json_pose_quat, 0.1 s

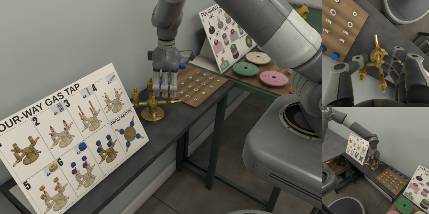R 557 -63 114, 1 0 -100, -54 84 -1, 41, tips 0 -33 176, 30 32 178, 0 31 178, -30 30 178. Base. Camera 8 666 727, 49 -62 -61, -79 -62 0
{"arm": {"position": [0.557, -0.063, 0.114], "rotation": [0.003, -0.280, 0.960, -0.002], "gripper": 0.041, "thumb": [0.000, -0.033, 0.176], "index": [0.030, 0.032, 0.178], "middle": [0.000, 0.031, 0.178], "ring": [-0.030, 0.030, 0.178]}, "base": [0.000, 0.000, 0.000]}

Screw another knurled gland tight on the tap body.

{"arm": {"position": [0.554, -0.062, 0.114]}}
